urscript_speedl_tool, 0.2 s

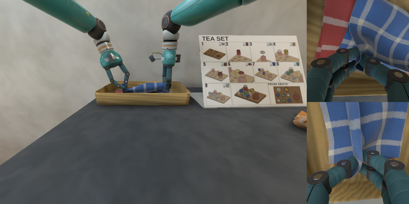R 64 114 470, 0 100 8, 0 -8 100, 0, tips 0 -7 146, 12 4 147, -12 3 147. L -140 113 466, 35 94 -4, 87 -31 39, 0, tips 0 9 147, 12 -4 147, -12 -4 148. Base. Head 0 23. Camera 974, 0 39 92, 100 0 0

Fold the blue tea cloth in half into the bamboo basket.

speedl(in_tool([-0.003, -0.021, 0.018, 0.02, 0.00, 0.00]), a=5) # right
rq_move(255) # right
set_thumb([0.000, 0.000, 0.000]) # right
set_index([0.000, 0.000, 0.000]) # right
set_middle([0.000, 0.000, 0.000]) # right
speedl(in_tool([-0.014, -0.013, 0.013, 0.16, 0.05, 0.28]), a=5) # left
rq_move(255) # left
set_thumb([0.000, 0.000, 0.000]) # left
set_index([0.000, 0.000, 0.000]) # left
set_middle([0.000, 0.000, 0.000]) # left
set_base([0.000, 0.000, 0.00])
set_head([0.00, 0.00])
